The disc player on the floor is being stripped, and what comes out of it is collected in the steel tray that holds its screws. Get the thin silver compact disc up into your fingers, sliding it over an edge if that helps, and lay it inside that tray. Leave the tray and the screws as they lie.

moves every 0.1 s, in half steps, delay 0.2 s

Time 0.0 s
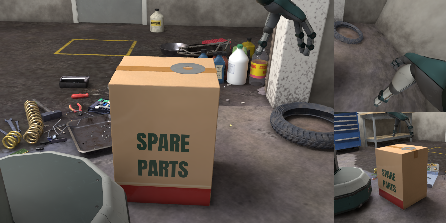C526 R572551448500600501599500512096t515488623i521606624m504606625e493426434

hold
Rt507504501i500503499m500501500
Rt537527501i501509496m500509499
Rt558557487i503525486m500522495
Rt550582466i505530479m500539482
Rt510587453i504527478m500535479
Rt485562464i503516485
Ri501506494
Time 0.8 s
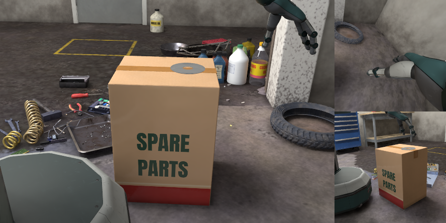C526 R572551448500600501599500512074t574540612i524627613m504630619e493426434

Rt489510495i499500500m501500500
Rt495494506i493474520m500478515
Rt492479512i491441528m500425517
Rt482465511i493421520m501400482
Rt471457500i497438506m502422455
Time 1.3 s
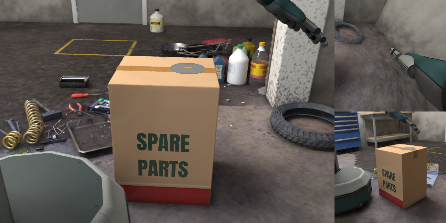C526 R572551448500600501599500512025t559600578i524634607m504646609e493426434

Rt473464494m502467456
Rt482477493
Ri500497499m500499494
Rt496498498i500497499m500500498
R493502509500498498500t497497498i501495498
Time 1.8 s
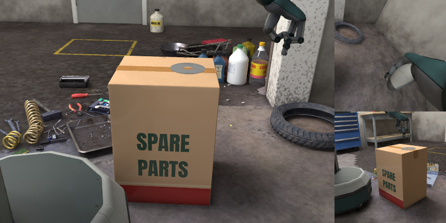C526 R572551448500600501599500512000t527549583i516555626m506544577e493426434

R483508524501494492500t498498499
R471514545502490486500
R457520564502486482500i500499500
R447526577504484480500
R443528584504482478500
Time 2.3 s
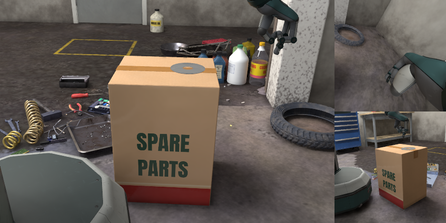C526 R569552453505600502599495516000t521545580i518548624m506544575e493426436

R442528586507482477500i500499500
R442528588507480477500
R442530588509480477500
R442530588509480477500
R440530588511480477500
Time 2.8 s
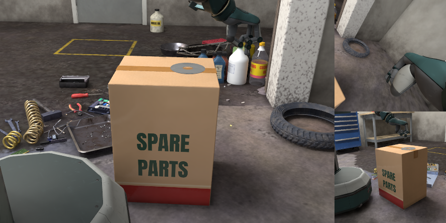C526 R555559474524597508592475531000t521545580i517548625m506544575e492431449

R440530588511480477500
R442532588510480479500
R444532587510478481500
R442532586510480483500
R442534586509480487500
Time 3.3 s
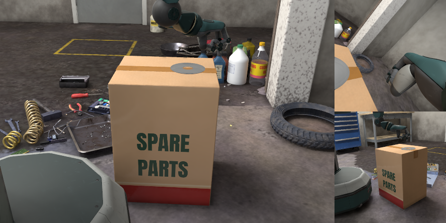C526 R540567497540589523577454544000t521545580i517548624m506544575e490445464

R445534585509480491500
R449534579507482493500
R457530566505484494500
R466524551502488498500
R480514532500492500500
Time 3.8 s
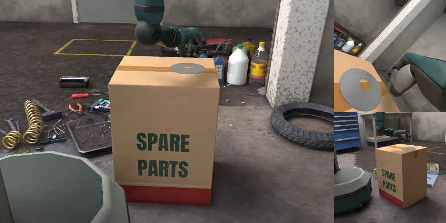C526 R526575518544582537563442552000t521545580i517548624m506544575e483460478

R490506515
hold
hold
R500502498
R501516490500502500500
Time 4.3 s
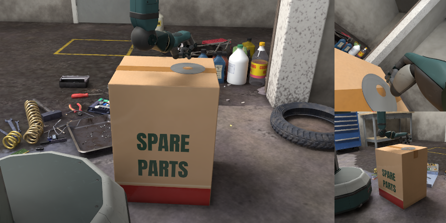C526 R521579526543581540559442556000t521545580i517548624m506544575e480464482

R504530484
R503532486500502500500
R501528492
R500522496
R500516498
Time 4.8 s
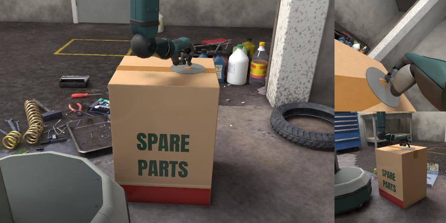C526 R522584523543581539560442555000t521545580i517548624m506544575e481469481

R500512498
R500510500500500502500i500499500
hold
hold
R499506488498502500500
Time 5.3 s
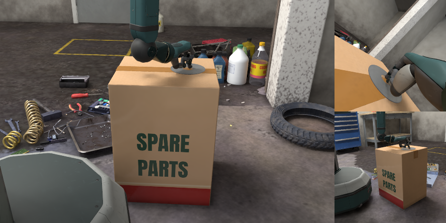C526 R522586523543581540560441554000t521545580i517549625m506544575e481472481

R497504474498504500500i500498499
R495504457500506502500i500497499
R494506445500508502500
R495506439498510502500
R495506435498510500500i500497499
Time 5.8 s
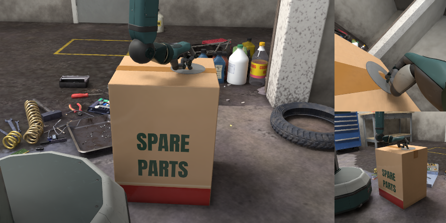C526 R521586517545581539562441552000t521545580i517549625m506544575e482472479

R495506433500510500500
R493506433500512500500i501496499
R493504433498512502500
R493504433498512502500i501495498
R495506437498512500500
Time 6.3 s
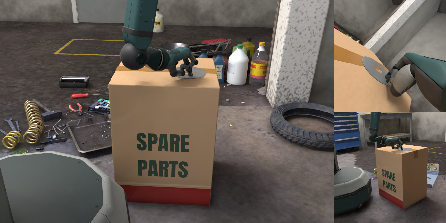C526 R520586501548581534566441546000t521545580i517550625m506544575e487473473

R494506441500512500500
R495506451500510502500i500497499
R498502464498508502500
R500490478
R499474490i501495498
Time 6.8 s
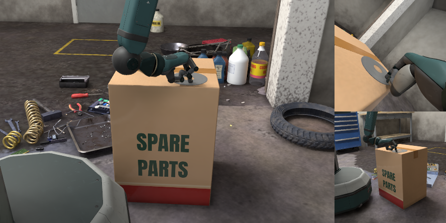C526 R519586487550581530570441540000t521545580i517549625m506544575e491474467

R501456492i501494498
R499444488500502500500i500501500
R499450488500502500500
R499462490500502500500
R501480494
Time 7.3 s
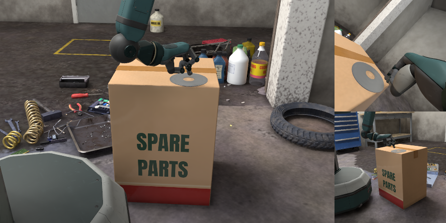C526 R519576483551581528571442539000t521544580i518545624m506544575e493466465

hold
hold
R503508510500498500500
R506516523500496500500
R508526535500494502500
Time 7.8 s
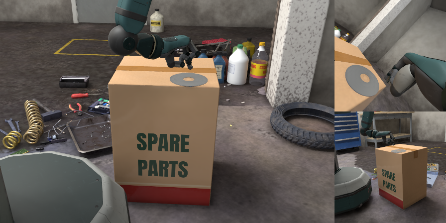C526 R519573482551581528572442539000t521544580i518545624m506544575e493461464

R508532541500492502500
R509534543498492502500
R508534537498492502500
R503526525
R499522510
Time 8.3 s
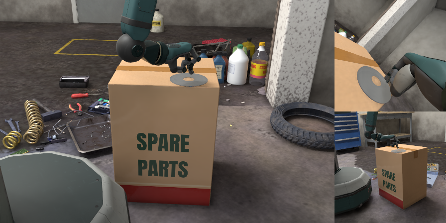C526 R521581492548582530570443544000t521544580i518545624m506544575e491466468

R500516502
R500512500
R500506500
hold
hold
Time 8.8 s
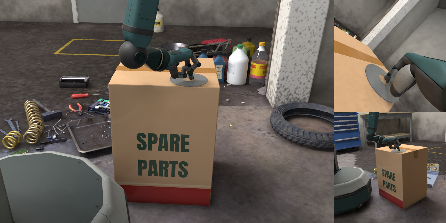C526 R521585494548582531569443545000t521544580i518545624m506544575e489470469

R499502488500502500500i499502501
R499504476500504500500i499503501
R496504463500508500500
R495502457500508500500i499503501
R496502459500508500500
R497500468500506500500
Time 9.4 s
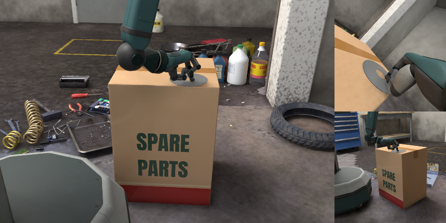C526 R521585489549582529571443542000t521544580i517548625m506544575e491471467

R500488482500504500500
R501472492i500498499
R501454492
R499444490500502500500
R499448490500502500500i500499500
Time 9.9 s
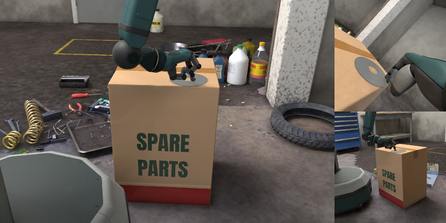C526 R520582483550582527573443539000t521544580i517549625m506544575e493469464

R499462490500502500500
R501480494
hold
hold
hold
